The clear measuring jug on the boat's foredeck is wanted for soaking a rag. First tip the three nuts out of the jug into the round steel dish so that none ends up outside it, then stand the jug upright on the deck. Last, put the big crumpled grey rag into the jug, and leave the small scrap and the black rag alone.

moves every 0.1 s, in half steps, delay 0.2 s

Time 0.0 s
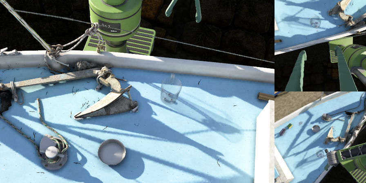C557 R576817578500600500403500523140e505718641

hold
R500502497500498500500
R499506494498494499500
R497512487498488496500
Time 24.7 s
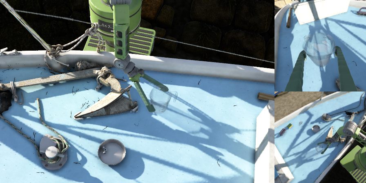C557 R552912504568560459449500414140e492771570

R476434514508500515500
R473420517512500517500
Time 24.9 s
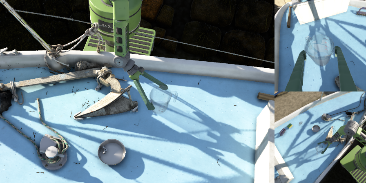C557 R550907505567563460448500414140e492766572

R471418523517504517500
R467426527521508515500
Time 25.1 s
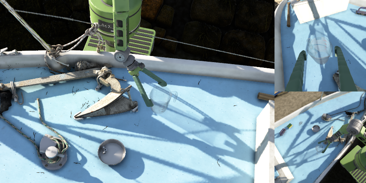C557 R548899507563568462448499414140e491758577

R464440530522512511500
R463454535523516506460
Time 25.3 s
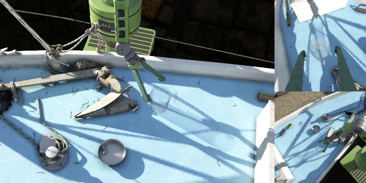C557 R544890510558574465446502416140e491748585

R461468540527520502460
R460480542527524499460
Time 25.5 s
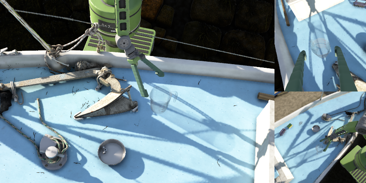C557 R541885512554578468443505418140e490741592

R460484542527528499500
R458486541527528499460
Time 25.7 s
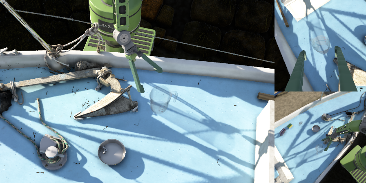C557 R537881517551581471437513424139e488736597

R455490535526528501460
R453498531524528502460
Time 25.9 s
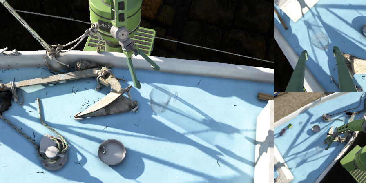C557 R531879522548584474427522435121e487733601

R451500527523530504460
R448502525523530504460
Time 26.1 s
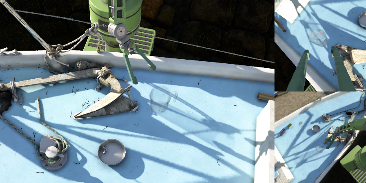C557 R526878526546586477421527445103e485731604

R448504522522530505460
R448506522522532505460
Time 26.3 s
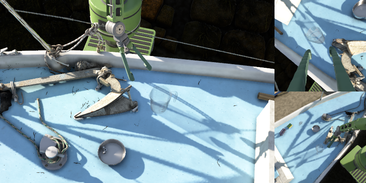C557 R522878529543588479416530454090e484730606

R450506523520532507464
R448506522519532508500
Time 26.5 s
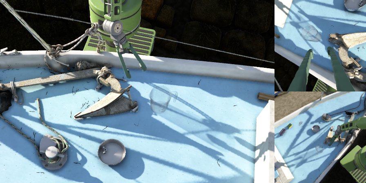C557 R516878531540590481411532467072e482729607

R446504520519534508500
R446504520518534510500
